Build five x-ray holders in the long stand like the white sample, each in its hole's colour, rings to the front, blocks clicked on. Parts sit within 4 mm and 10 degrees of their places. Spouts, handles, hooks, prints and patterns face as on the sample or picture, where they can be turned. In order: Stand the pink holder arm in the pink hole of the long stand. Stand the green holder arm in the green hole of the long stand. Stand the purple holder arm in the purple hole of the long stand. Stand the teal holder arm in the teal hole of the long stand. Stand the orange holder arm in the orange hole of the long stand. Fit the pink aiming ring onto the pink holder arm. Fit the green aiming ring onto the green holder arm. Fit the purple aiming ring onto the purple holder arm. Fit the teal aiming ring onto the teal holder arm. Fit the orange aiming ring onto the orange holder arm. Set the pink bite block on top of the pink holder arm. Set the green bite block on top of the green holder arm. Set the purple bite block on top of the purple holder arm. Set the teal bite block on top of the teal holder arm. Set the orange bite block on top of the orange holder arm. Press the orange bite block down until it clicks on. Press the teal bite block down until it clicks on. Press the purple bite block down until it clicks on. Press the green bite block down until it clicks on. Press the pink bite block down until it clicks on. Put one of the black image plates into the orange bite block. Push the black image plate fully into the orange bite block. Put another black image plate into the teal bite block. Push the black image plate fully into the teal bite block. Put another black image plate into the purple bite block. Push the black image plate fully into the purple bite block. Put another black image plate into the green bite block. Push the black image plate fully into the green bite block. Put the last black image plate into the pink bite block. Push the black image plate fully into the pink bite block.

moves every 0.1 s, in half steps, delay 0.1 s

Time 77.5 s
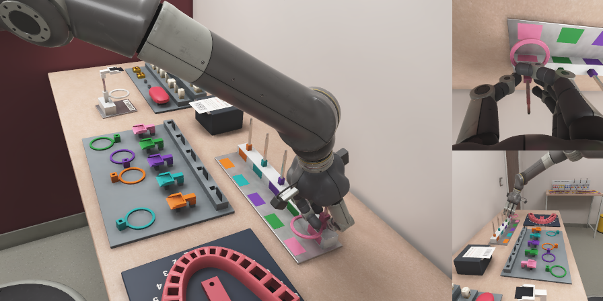C534 R558634391531592523452495587024t500475675i530488658m500523678r470523677e447529373

R492468496
R482432493
R471406491
R462408499
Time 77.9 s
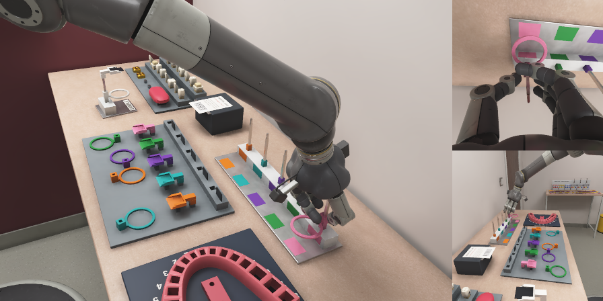C534 R557627390532592523452495587024t500475675i530488658m500523678r470524678e445522371

R444432522
R423464544
R414490559
R412504563
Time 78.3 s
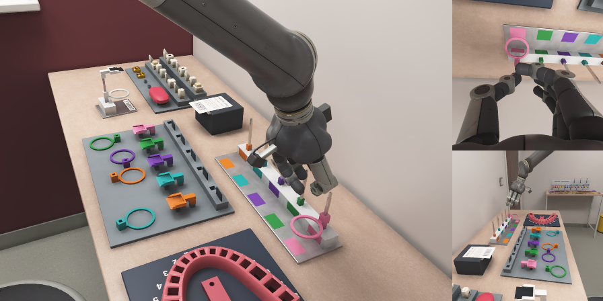C534 R544613395532592523452495587024t500475675i530488658m500523678r470524678e437500368

R413510564500502503500
R413510564
R412510566
R412510563
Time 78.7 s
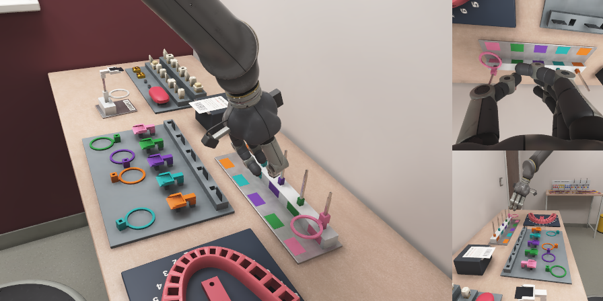C534 R525614409532592522453495588024t500475675i530488658m500523678r470524678e431486373

R414510562
R415510563501502502500
R413510564
R412510566
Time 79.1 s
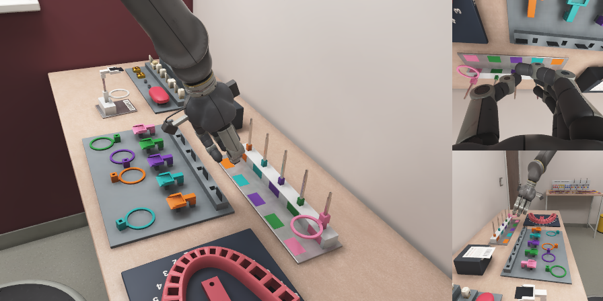C534 R506616422532592522453495588024t500475675i530488658m500523678r470524678e426476382

R413510564498500501500
R413510564498502501500
R413510564
R412510563
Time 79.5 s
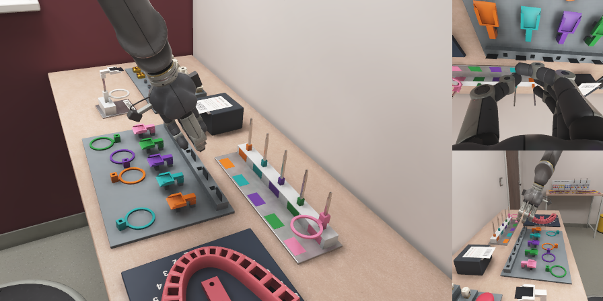C534 R486619437532592522454495589024t500475675i530488658m500523678r470524678e420469398

R414510562
R413510564498502501500
R413510564e462490580
R413508564e459492573
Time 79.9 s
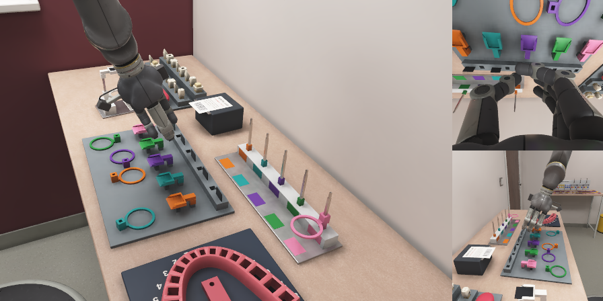C534 R467621450532592521455495589024t500475675i530488658m500523678r470524678e413465416

R414510562
R412512563
R413516564500502500500
R416520562
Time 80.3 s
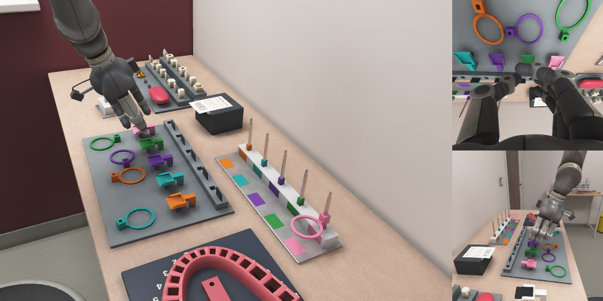C534 R447623464532592521455495589024t500475675i530488658m500523678r470524678e403464432

R423526554
R438528544
R466518525
hold
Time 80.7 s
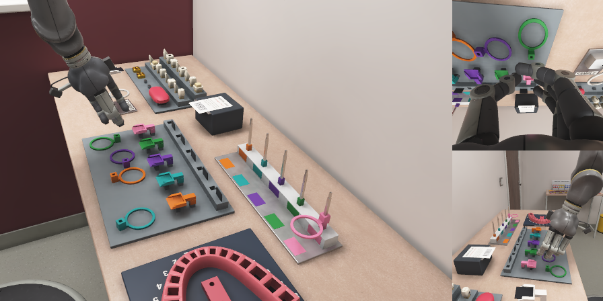C534 R431628476532592520457495590024t500475675i530488658m500523678r470524678e394468448

R500500500
hold
R500504500
R500532500
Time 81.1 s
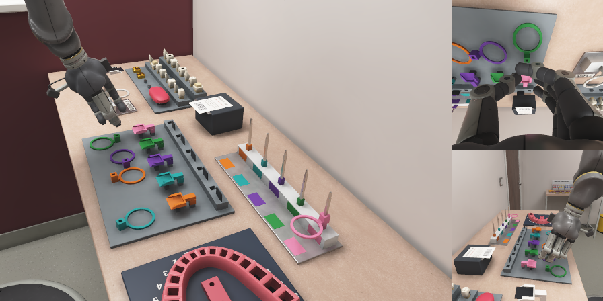C534 R429629477532592520456495590024t500475675i530488658m500523678r470524678e393468449

R500560497
R500568500
R498558501501500502500
R499534498
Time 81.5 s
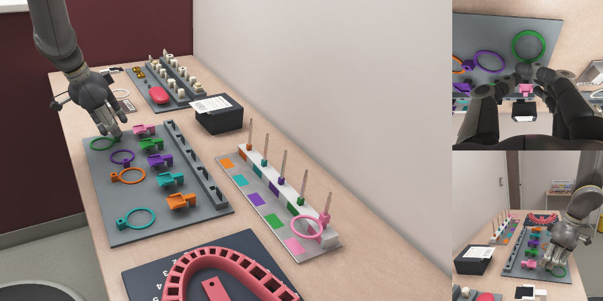C534 R429640477532593520456495590024t500475675i530488658m500523678r470524678e400477455

hold
hold
hold
Rt500506500m500490500
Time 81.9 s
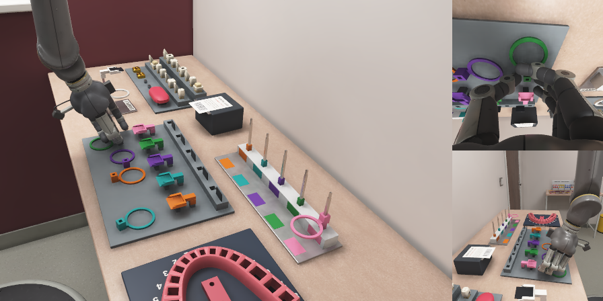C534 R429644477531593521457495590024t500475675i530488658m500523678r470524678e403482457

Rm500481495
Rm500481494
Rm500483492
Rt500506500m500478489
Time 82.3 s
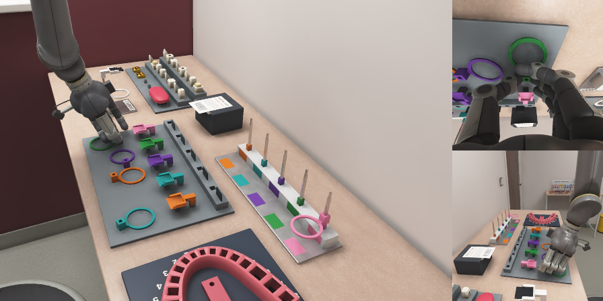C534 R429644477531593521457495590012t500478676i530488658m500514677r470524678e403481456

Rt500510499
Rt500514498m500479489
Rt500519496m500479489
Rt500522493
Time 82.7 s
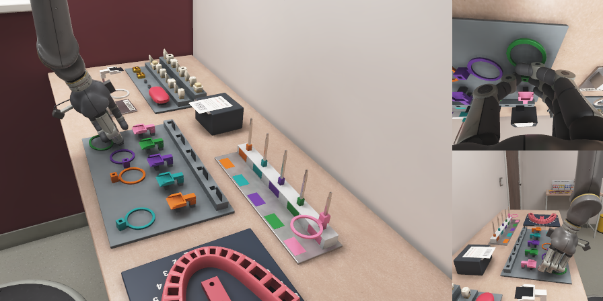C534 R429644477531593521457495590010t500477678i530488658m500510676r470524678e403481456

Rt500524490
hold
hold
R500470500
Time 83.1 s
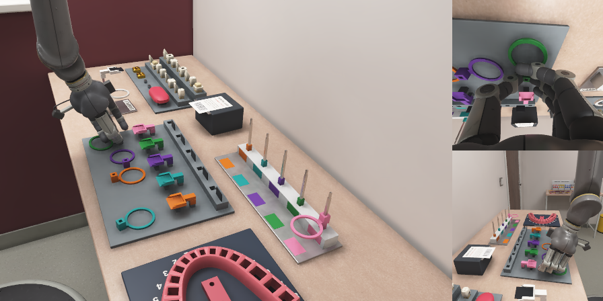C534 R429644477531593520457495590010t500480678i530488658m500513676r470524678e403481457

R505438496
R526424481
R548428464
R571450452
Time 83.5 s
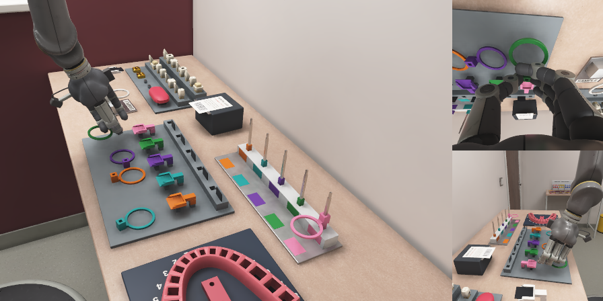C534 R430635476531593521456495590010t500481677i530488658m500514677r470524678e398472450

R584470442
R589480439
R589480439500498500500
R589480439
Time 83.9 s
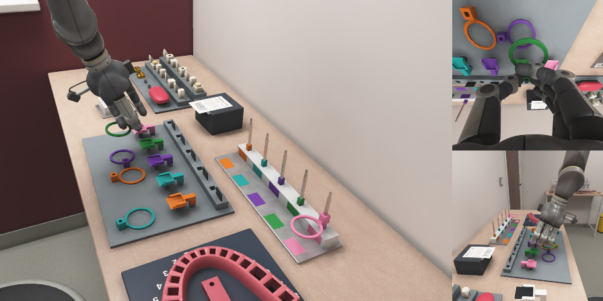C534 R449625464531593521457495590010t500481677i530488658m500514677r470524678e405466433

R589480439
R589480439
R589480439
R588480437
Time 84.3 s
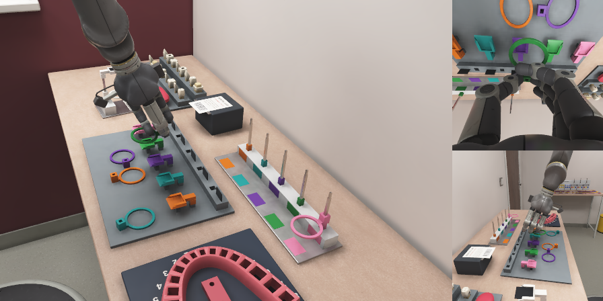C534 R469620451531593521456495589010t500481677i530488658m500514677r470524678e413466415

R588480437
R588480440
R588480440e522520436
R588482440502498499500
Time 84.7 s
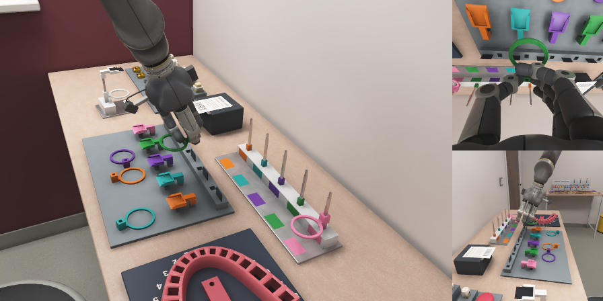C534 R488616437531593521456495589010t500481677i530488658m500514677r470524678e420469398

R588480440
R586480438499500498500
R588480440499500498500
R587480443
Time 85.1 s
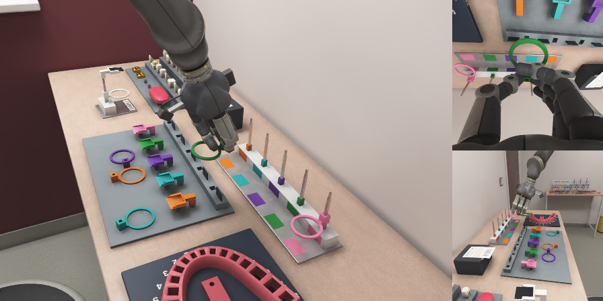C534 R508612423531593521455495589010t500481677i530488658m500514677r470524678e424474385

R589482439
R590480440
R589482446
R591486472
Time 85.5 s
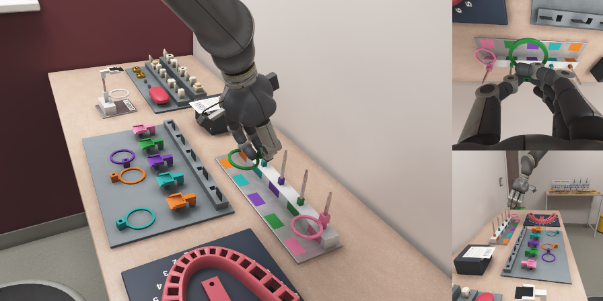C534 R528607410531593521455495589010t500481677i530488658m500514677r470524678e430484376

R591496495
R567514510
R540528513
R520524510
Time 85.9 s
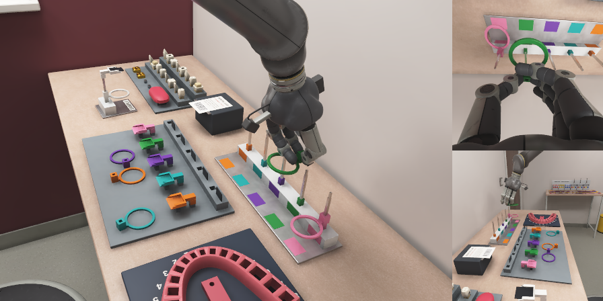C534 R546607408530593521455494589010t500481677i530488658m500514677r470524678e438497377

R509514506
R502506503
hold
R500500500500498500500
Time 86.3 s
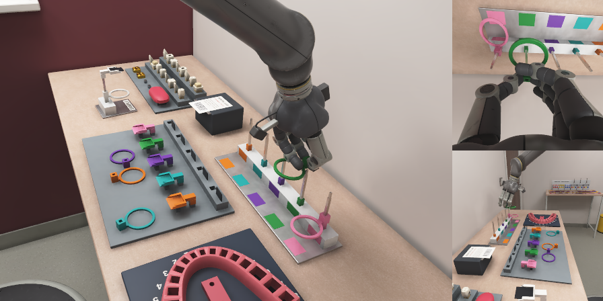C534 R549611409531593521455495589010t500481677i530488658m500514677r470524678e441501379

hold
hold
R500506503493504490500
R498514504488506481500
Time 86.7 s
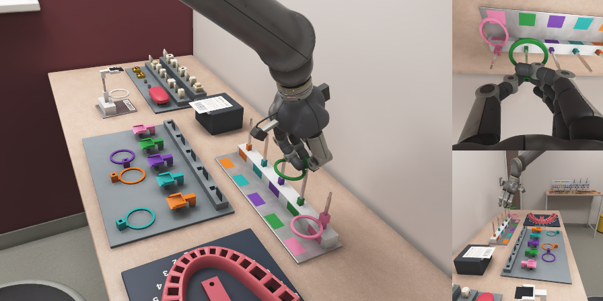C534 R549611409531593521454495589010t500481677i530488658m500514677r470524678e441502379

R495514506492504486500
R497516500
R500516497499500498500
R499520498
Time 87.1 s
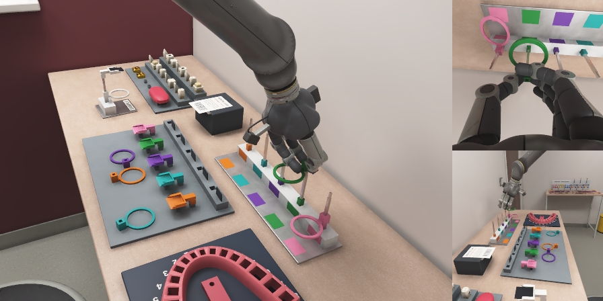C534 R549614410540590515457504590009t500481677i530488658m500514677r470524678e440498382

R498528501
R498534501t500499499
R497540500t500499498
R502528499t500499497
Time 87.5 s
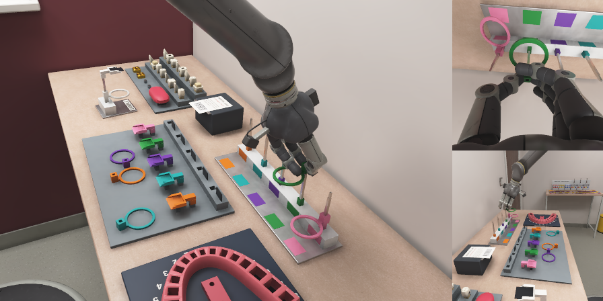C534 R549617410541590515456505590010t500481677i530488658m500514676r470524678e440499382

R497524500t500507496m500482492
R499528496t500514495m500486493
Rt500522494m500487494
R501512494
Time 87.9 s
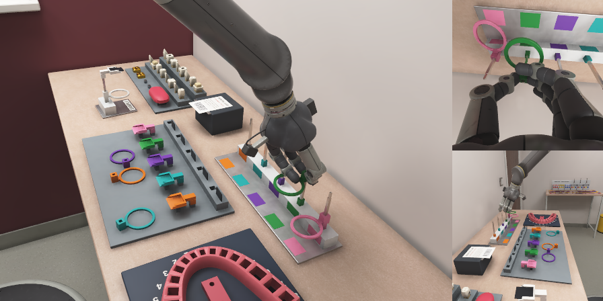C534 R549621410541590515456505590010t500474676i530488658m500507674r470524678e442502383

hold
Rt500507499
R499510498t500509499
R500528500t500512498m500484493
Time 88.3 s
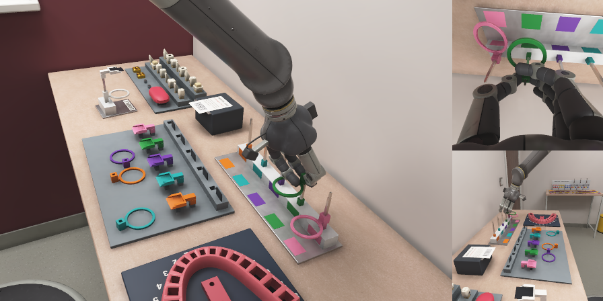C534 R549622410541590515456505590010t500478677i530488658m500512675r470524678e442503383

R502546499t500516496m500486494
R503554498t500519493e513534508
R502554499t500521491m500486494
R500542500
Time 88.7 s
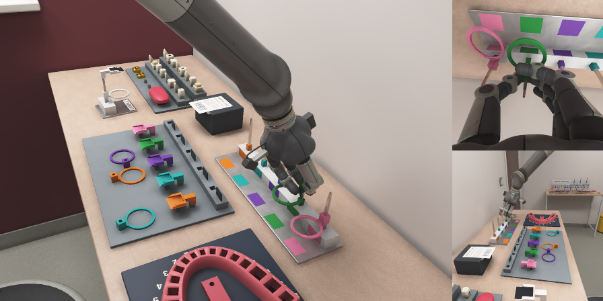C534 R549629410540590515456505590010t500479678i530488658m500513676r470524678e444507383

R497528500
hold
hold
hold
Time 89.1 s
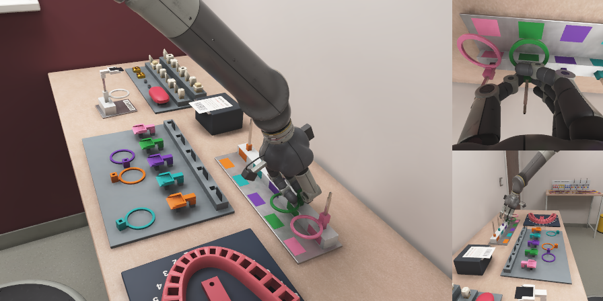C534 R549634410541590515456505590010t500482676i530488658m500515676r470524678e445511384

Rt500487500m500513500
Rt500480499m500511498
Rt500480498
R501502502t500488499m500506500
R500500500t500503500m500500502
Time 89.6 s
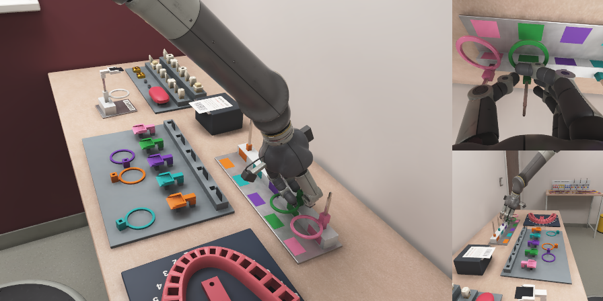C534 R549635410540590515456504590033t500468676i530488658m500524675r470524678e445511384

Rt500509501m500498503
Rt500510501m500497502
hold
Rt500504500m500498501
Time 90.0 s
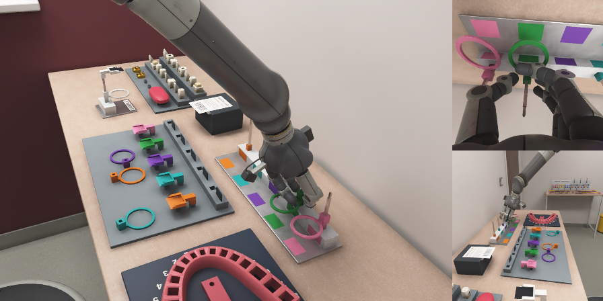C534 R549635410540590515456504590030t500471676i530488658m500524677r470524678e445511384

hold
hold
Rt500501500
R499494498
R492468496
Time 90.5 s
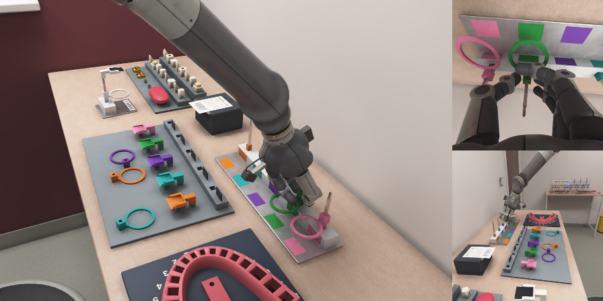C534 R549635410540590515456504590025t500475676i530488658m500523678r470524678e445511384

R485438494
R477414492
R468408494501504502500
R451428504501516502500
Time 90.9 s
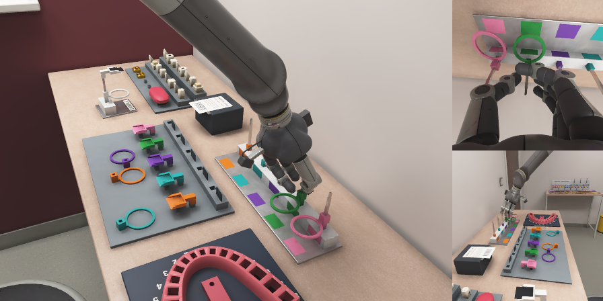C534 R546623408541590515456505590024t500475676i530488658m500522678r470524678e441501382

R433456520501526502500
R424486532502532503500
R423504534502536503500
R424512532501538502500
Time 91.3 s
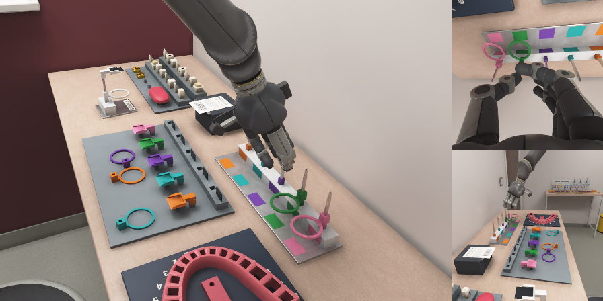C534 R533612412542590510472503596024t500475676i530488658m500522678r470524678e432483391

R423512534501536502500
R423510534501536502500
R425510533503536500500
R425510533503536500500
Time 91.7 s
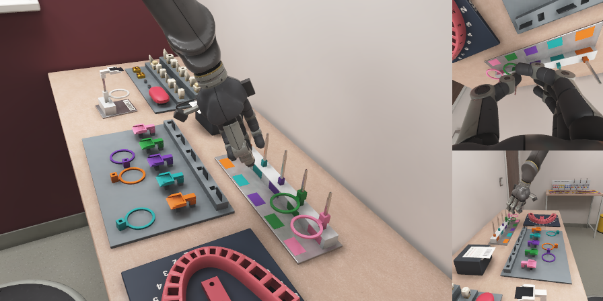C534 R516615419543590499500501600024t500475676i530488658m500522678r470524678e425475413

R423512534501538502500
R425512536501536502500
R425512536501536502500
R424510532501536502500
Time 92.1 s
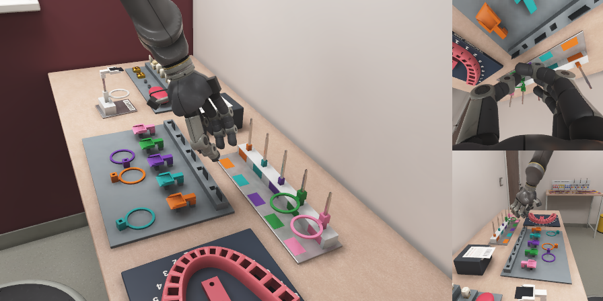C534 R499617426541591490527498596024t500475676i530488658m500522678r470524678e414473434

R427510532501536502500
R425512533501536502500
R425512533501536502500e436520578
R425512533501536502500e434520572
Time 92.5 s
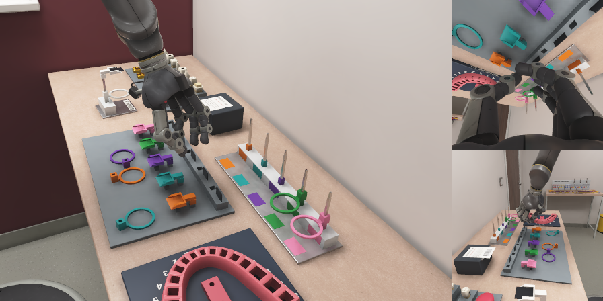C534 R482620432536591481553496585024t500475676i530488658m500522678r470524678e401475452

R426512535501536502500e435520563
R427512532501536502500e436520555
R425512533502536503500e437520549
R419516535504534502500
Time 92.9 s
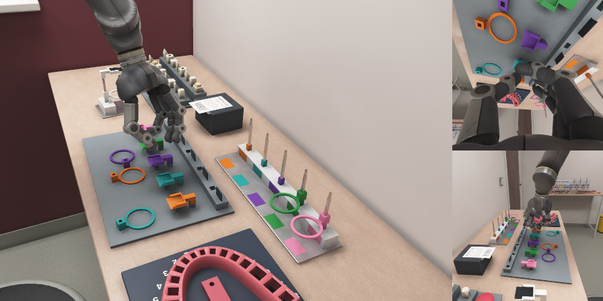C534 R465622440529592473574495567024t500475676i530488658m500522678r470524678e386479466

R416522535501530502500
R422528533500520500500
R436530528500510500500
R464520515501504502500
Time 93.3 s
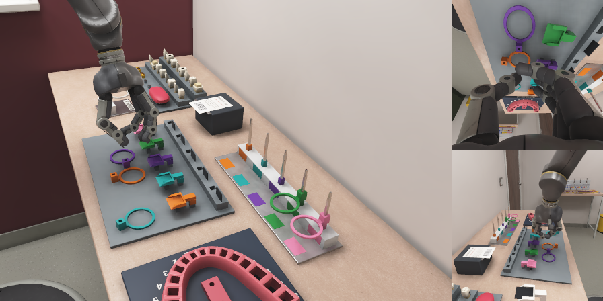C534 R448627447523592469587495549024t500475676i530488658m500522678r470524678e373484474

R490506503
hold
hold
R498532501500502500500
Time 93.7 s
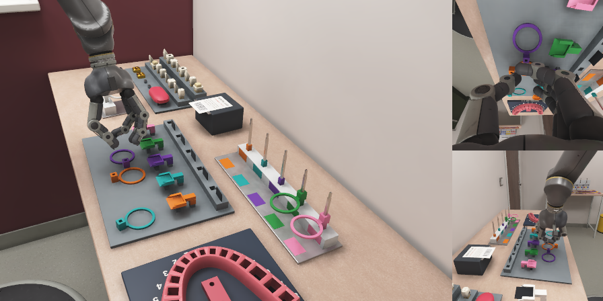C534 R443629449522593469588495547024t500475676i530488658m500522678r470524678e370485476

R498562501500504500500
R502570499
R500560500
R499534498
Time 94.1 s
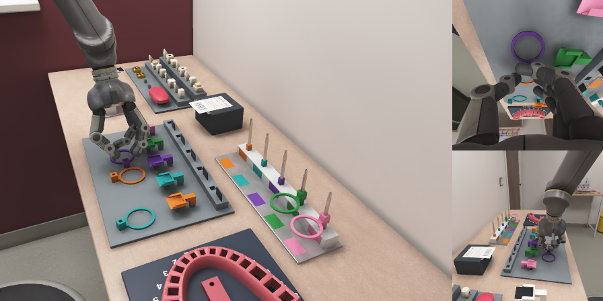C534 R443640449521593468589495546024t500475676i530488658m500522678r470524678e375493479

hold
hold
hold
Rt500506500m500489500
